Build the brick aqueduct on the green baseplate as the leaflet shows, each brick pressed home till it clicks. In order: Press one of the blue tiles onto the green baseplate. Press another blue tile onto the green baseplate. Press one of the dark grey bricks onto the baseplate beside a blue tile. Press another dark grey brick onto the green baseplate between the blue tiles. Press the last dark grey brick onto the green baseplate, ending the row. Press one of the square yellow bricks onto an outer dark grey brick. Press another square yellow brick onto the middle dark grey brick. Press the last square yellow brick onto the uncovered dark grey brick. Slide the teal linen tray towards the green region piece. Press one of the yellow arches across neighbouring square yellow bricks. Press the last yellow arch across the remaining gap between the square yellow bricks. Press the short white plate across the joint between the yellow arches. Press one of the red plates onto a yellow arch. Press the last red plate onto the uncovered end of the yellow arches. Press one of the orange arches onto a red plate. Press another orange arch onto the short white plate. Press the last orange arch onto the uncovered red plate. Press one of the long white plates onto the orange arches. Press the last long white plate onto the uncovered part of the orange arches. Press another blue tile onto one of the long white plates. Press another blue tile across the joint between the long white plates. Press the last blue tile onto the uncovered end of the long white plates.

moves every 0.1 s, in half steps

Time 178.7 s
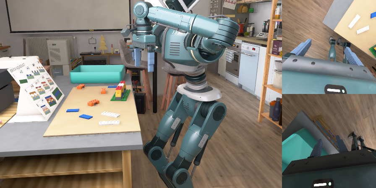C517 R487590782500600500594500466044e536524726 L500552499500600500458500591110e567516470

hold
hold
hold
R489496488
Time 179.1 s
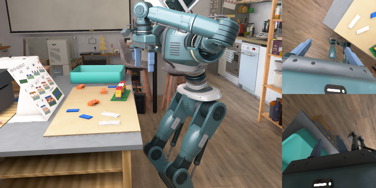C517 R488590782500600500594500466044e536524726 L500551499500600500458500591110e567516470

R474492475
R454490455500498500500
R439492441
R429496431500498500500
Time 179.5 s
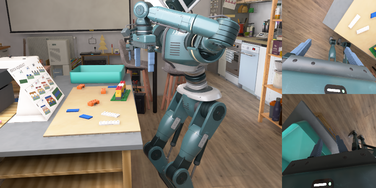C517 R479588774500600500594500467044e535521725 L500551499500600500458500591110e567516470

R423502427e472500503
R422508426498498501500
R423510427498498501500
R423512427499498498500
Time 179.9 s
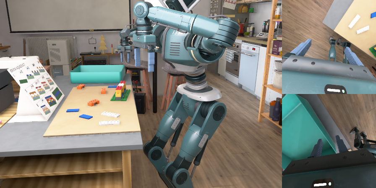C517 R463589759500600500595500468044e529521726 L500551499500600500458500591110e567516470

R423514427499498498500
R425518426500498500500
R426518428498496501500e446520498
R425518429e444524495
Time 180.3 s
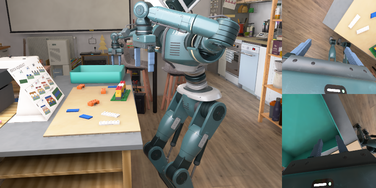C517 R446592743500600500595500470044e517523726 L500551499500600500458500591110e567516470

R425520429e438522491
R425524426500498500500e433524487
R426522428
R425524429
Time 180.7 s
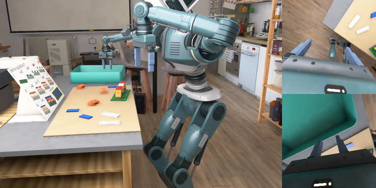C517 R430596729500600500596500471044e504528723 L500551499500600500458500591110e567516470

R425526429500498500500
R425526429500496500500
R427528429
R427528429
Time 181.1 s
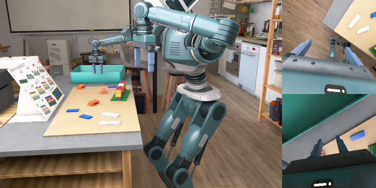C517 R414602714501600500596499473044e488534716 L500551499500600500458500591110e567516470

R427530429498498501500
R427530429
R430532433500498500500
R439530441501498502500
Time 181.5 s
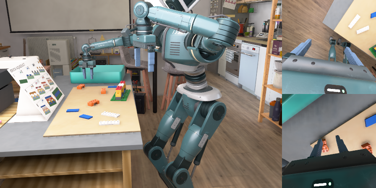C517 R399608699501600500597499474044e472541704 L500551499500600500458500591110e567516470

R449526451501498502500
R465520466
R478516477500498500500
R490510490
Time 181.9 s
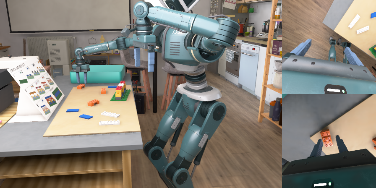C517 R390612692500600500597500475044e464545694 L500551499500600500458499591110e567516470

R495504496
hold
hold
R496502498
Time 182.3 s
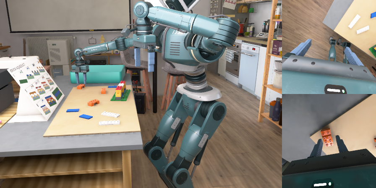C517 R390613691500600500597500476044e464545693 L500551499500600500458499591110e567516470

R492506496
R492510496500498500500
R493512498
R497516500
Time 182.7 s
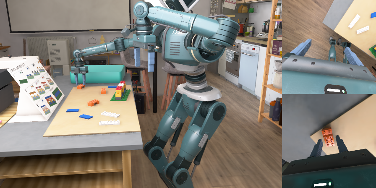C517 R388615691500600500597500476044e462546690 L500551499500600500458499591110e567516470

R499520498
R500520500
R500518500
hold
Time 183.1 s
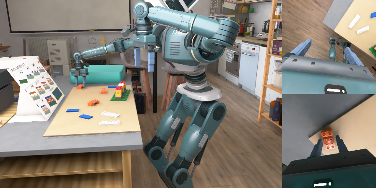C517 R388619691500600500597500476044e461548688 L500551499500600501458499591110e567516470

hold
hold
R500500500500500500460
R500500500500500500460
R500500500500500500460
